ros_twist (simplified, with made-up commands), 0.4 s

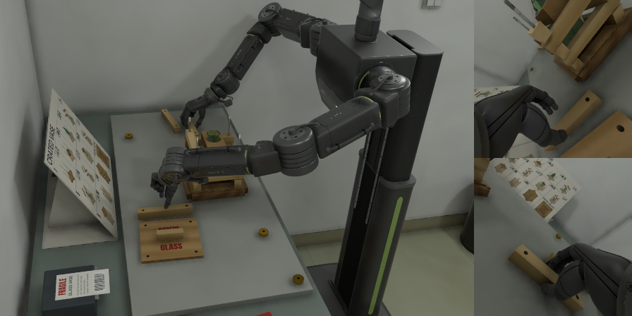R 472 -369 879, 21 2 -98, 98 6 21, 21, tips 12 22 105, 20 56 105, 5 56 106, -8 34 55, -18 33 50. L 628 100 913, 19 0 -98, 0 100 0, 36, tips 13 -15 104, 20 -63 105, 5 -63 105, -8 -34 55, -18 -33 50. Base. Camera 770 1274 1788, -24 -82 -53, -97 25 5

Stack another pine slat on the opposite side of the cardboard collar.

right_twist: {linear: {x: 0.000, y: 0.000, z: 0.000}, angular: {x: 0.00, y: 0.00, z: 0.00}}
right_gripper: {position: 0.004}
right_thumb: {thumb_x: 0.004, thumb_y: 0.024, thumb_z: -0.007}
right_index: {index_x: -0.002, index_y: -0.009, index_z: -0.003}
right_middle: {middle_x: 0.000, middle_y: -0.010, middle_z: -0.005}
right_ring: {ring_x: 0.000, ring_y: 0.000, ring_z: -0.003}
right_little: {little_x: 0.000, little_y: 0.000, little_z: 0.000}
left_twist: {linear: {x: 0.000, y: 0.000, z: 0.000}, angular: {x: 0.00, y: 0.00, z: 0.00}}
left_gripper: {position: 0.036}
left_thumb: {thumb_x: 0.000, thumb_y: 0.000, thumb_z: 0.000}
left_index: {index_x: 0.000, index_y: 0.000, index_z: 0.000}
left_middle: {middle_x: 0.000, middle_y: 0.000, middle_z: 0.000}
left_ring: {ring_x: 0.000, ring_y: 0.000, ring_z: 0.000}
left_little: {little_x: 0.000, little_y: 0.000, little_z: 0.000}
cmd_vel: {linear: {x: 0.000, y: 0.000}, angular: {z: 0.000}}
